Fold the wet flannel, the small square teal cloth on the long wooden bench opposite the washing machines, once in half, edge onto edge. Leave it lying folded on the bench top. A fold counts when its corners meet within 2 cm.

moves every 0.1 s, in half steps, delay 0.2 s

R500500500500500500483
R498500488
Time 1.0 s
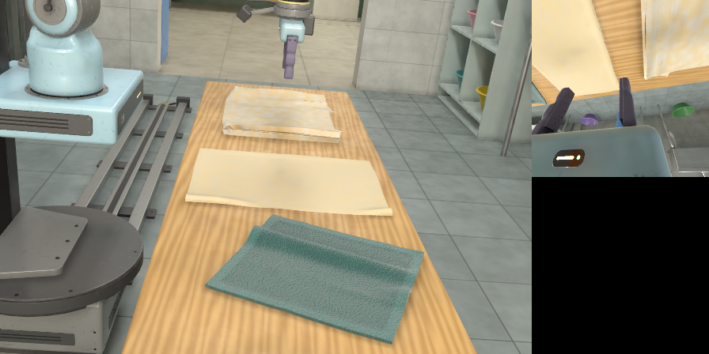C522 R517566551500600500498500600072e458460557

R493500472500498500500
R486502441500494500500
R477502409500492500500
R474506387500492500500
R470508377500490500500
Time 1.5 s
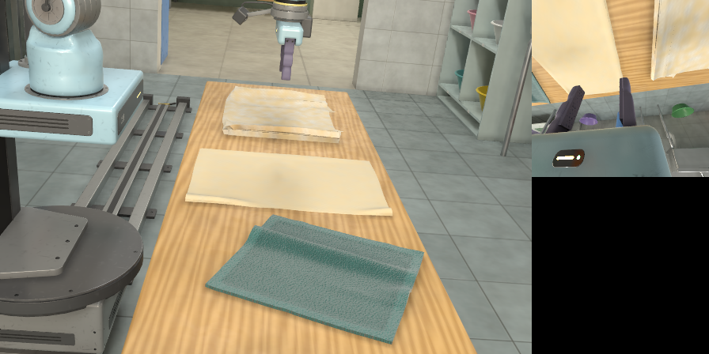C522 R515566542500600500495500600055e457459554

R470510377500490500500
R470512377500490500500
R472516379498490500500
R472518379498490500500
R470520379500490500500
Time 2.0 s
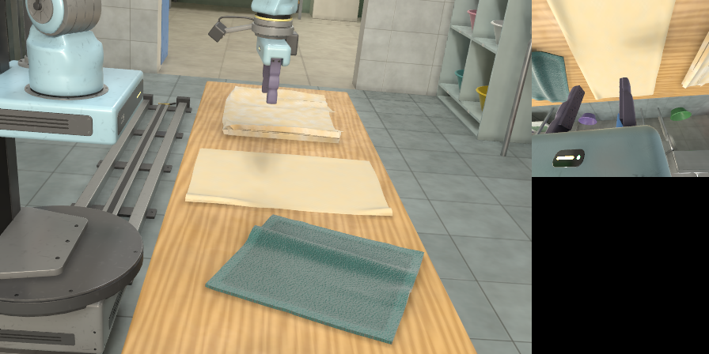C522 R508569512500600501487499599055e455462538

R470524377500490500500
R472528381500490500500
R472530383498490500500
R472534381498490500500
R472540381500490498500
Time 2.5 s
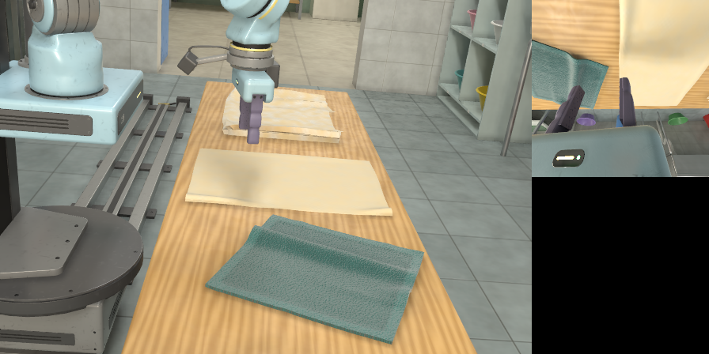C522 R499576475499600501477499597055e453470518

R474546387500490498500
R472550387498490500500
R475556397498490500500
R479560407500490500500
R484556427500492500500
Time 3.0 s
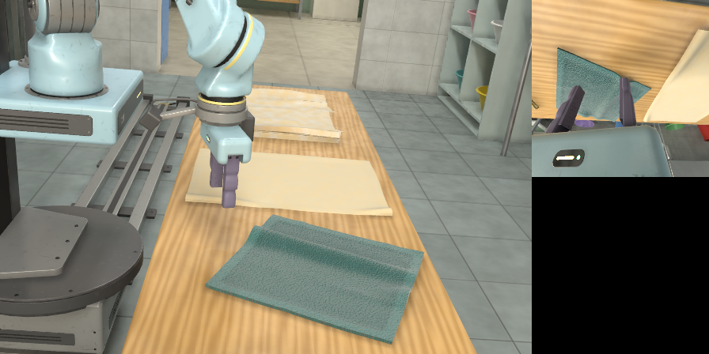C522 R492588444500600500467500594055e451486497

R488552444498494500500
R493540464
R497528480
R498512490
R498504496
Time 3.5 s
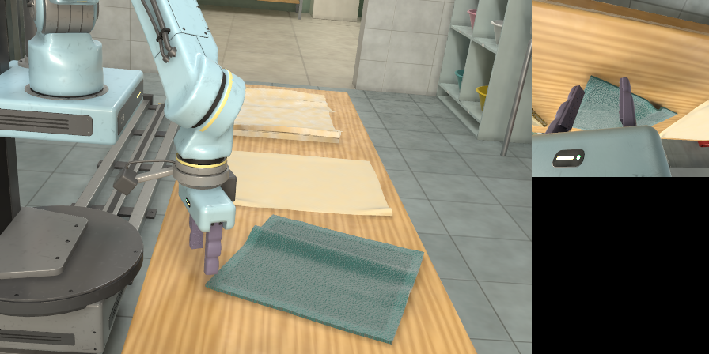C522 R488601428500600500462500593055e450504484

R500500500
hold
hold
R510506494
R525518485
R525530485502500500500
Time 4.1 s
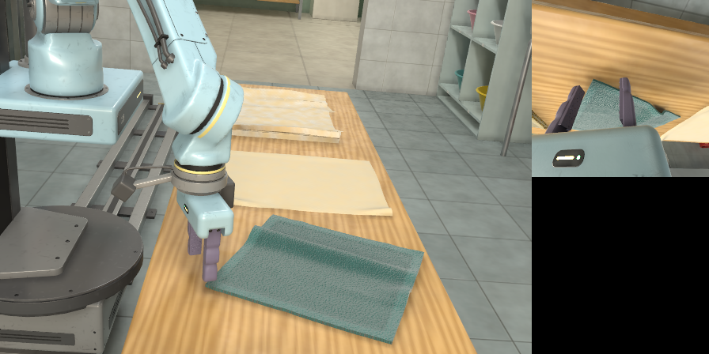C522 R488602427500600500462500593055e450506483

R512530492502500500491
R504522496
R504510494500500498482
R504506492
R504506490500500500490
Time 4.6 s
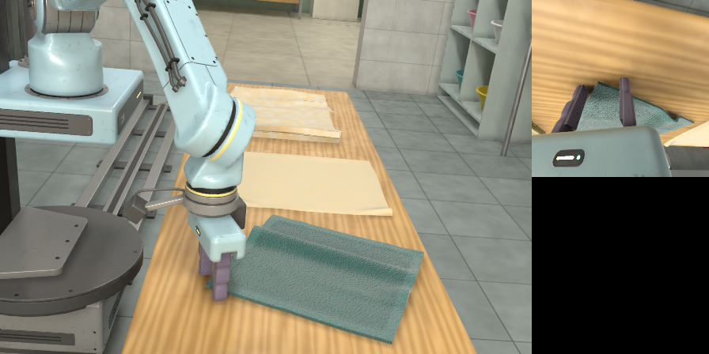C522 R492608424500600501462500593043e452514481

R504506490500500500493
R504506490500500500490
R504506490500500500492
R506506488500498500484
R504506490
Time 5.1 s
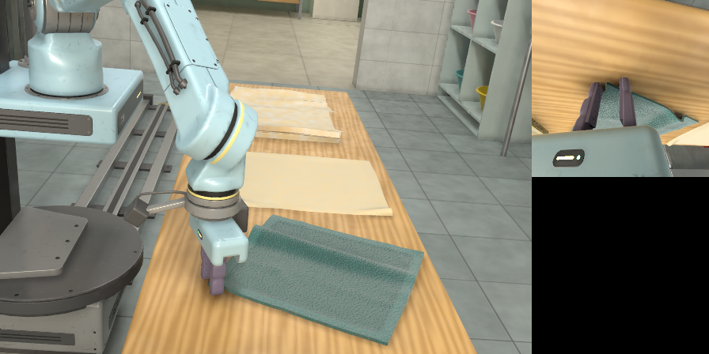C522 R493608422500600501463500593025e453517481

R504506492500500500488
R504506490
R504506492
R502502494
R502498496
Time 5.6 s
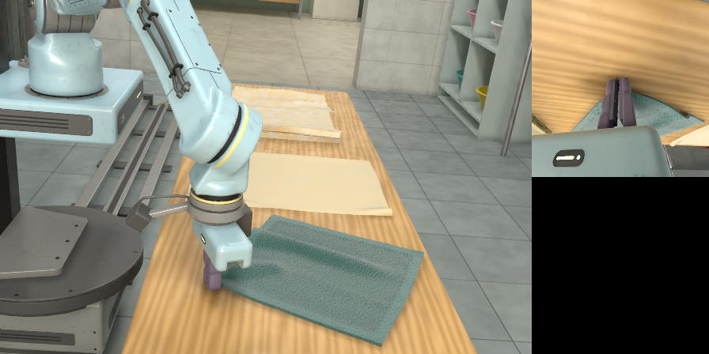C522 R494608419500600501462499593004e453520480

R502488502
R504476508
R506466514
R509460522
R507466520
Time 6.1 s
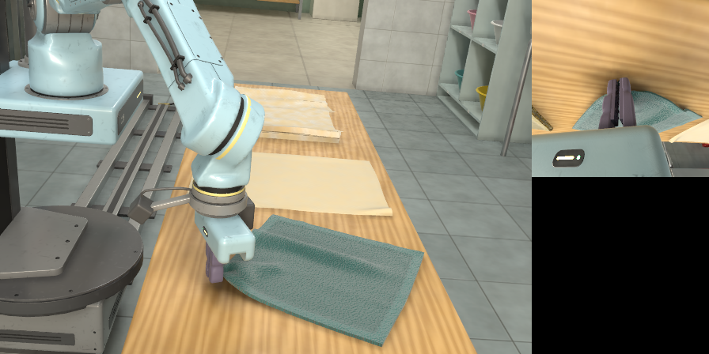C522 R494605420500600501462500593003e453519480

hold
hold
hold
hold
R504488510490492504500
R509474522482482507500
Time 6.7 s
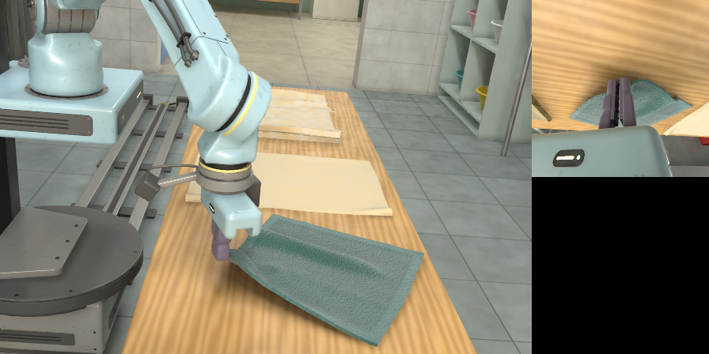C522 R496599423500600501462499593003e454512483

R517464539474472513500
R516468549469468519500
R520472559467466523500
R520480559467468525500
R522490559469468527500
